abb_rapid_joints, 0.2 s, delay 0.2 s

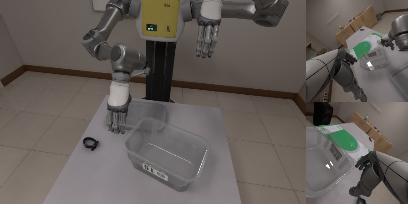R joints 69 22 -54 71 35 -77 55, 822 -40 183, 2 -2 -100, 100 3 2, 67, tips 12 10 134, 25 93 135, 7 93 135, -11 94 131. L joints 80 63 -42 100 -109 95 -131, 628 203 413, 0 0 -100, -100 0 0, 104, tips 9 10 133, 25 -112 135, 6 -113 135, -11 -113 131. Torso joints 682. Camera 1261 119 652, -77 -9 -63, -15 99 3
T_ROB_R: MoveAbsJ [68.6,21.6,-53.6,71.5,34.9,-77.1,55.0], vmax, fine, tool0;
T_ROB_R: g_MoveTo 67.1;
T_ROB_R: Set_thumb [11.9,9.6,134.0];
T_ROB_R: Set_index [25.0,92.9,135.2];
T_ROB_R: Set_middle [6.6,92.7,135.2];
T_ROB_R: Set_ring [-11.2,93.5,131.4];
T_ROB_L: MoveAbsJ [80.4,63.2,-42.1,100.1,-108.9,94.7,-130.9], vmax, fine, tool0;
T_ROB_L: g_MoveTo 103.7;
T_ROB_L: Set_thumb [8.8,9.9,133.1];
T_ROB_L: Set_index [24.9,-112.5,134.8];
T_ROB_L: Set_middle [6.5,-112.6,135.3];
T_ROB_L: Set_ring [-11.4,-113.2,131.3];
Set_torso [682.4];

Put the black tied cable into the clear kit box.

T_ROB_R: MoveAbsJ [63.6,25.4,-53.0,74.5,30.3,-81.3,64.8], vmax, fine, tool0;
T_ROB_R: g_MoveTo 80.2;
T_ROB_R: Set_thumb [10.7,2.6,134.1];
T_ROB_R: Set_index [25.0,98.9,135.2];
T_ROB_R: Set_middle [6.6,98.8,135.2];
T_ROB_R: Set_ring [-11.2,99.6,131.4];
T_ROB_L: MoveAbsJ [80.3,63.2,-42.1,100.1,-108.9,94.7,-130.9], vmax, fine, tool0;
